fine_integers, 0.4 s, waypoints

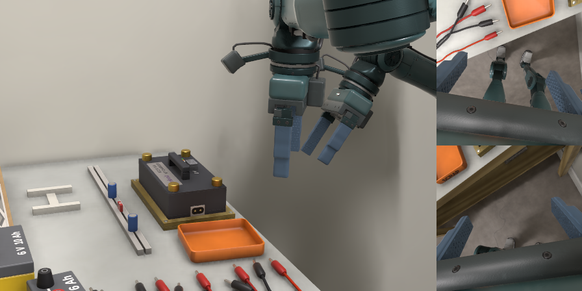R 371 -98 99, 45 33 -83, 33 -92 -19, 110. L 395 132 164, 0 0 -100, 0 -100 0, 110. Base. Camera 290 1004 451, 22 -93 -30, -97 -24 3
37058,-9847,9936,-27407,-4044,-7414,11000,39469,13227,16403,31410,-6,-7,11000,0,0,0

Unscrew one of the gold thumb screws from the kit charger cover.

37088,-9861,9942,-27412,-4040,-7420,11000,39468,13227,16405,31410,-6,-7,11000,3781,-2591,-331
